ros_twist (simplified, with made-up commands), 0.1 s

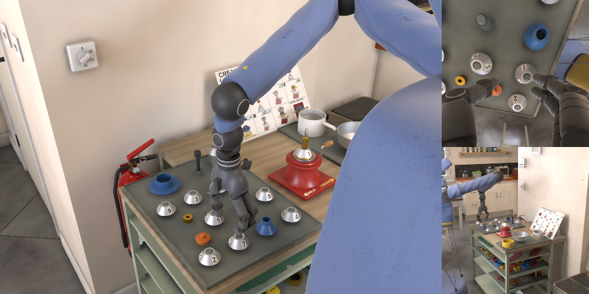R 530 165 93, 0 -1 -100, -93 -36 1, 67, tips 0 -45 177, 15 44 178, -15 44 178. Base. Camera -289 521 849, 80 -33 -51, -39 -92 -3

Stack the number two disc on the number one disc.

twist: {linear: {x: -0.092, y: 0.181, z: -0.043}, angular: {x: 0.01, y: -0.01, z: 0.10}}
gripper: {position: 0.067}
thumb: {thumb_x: 0.000, thumb_y: 0.000, thumb_z: 0.000}
index: {index_x: 0.000, index_y: 0.000, index_z: 0.000}
middle: {middle_x: 0.000, middle_y: 0.000, middle_z: 0.000}
cmd_vel: {linear: {x: 0.000, y: 0.000}, angular: {z: 0.00}}
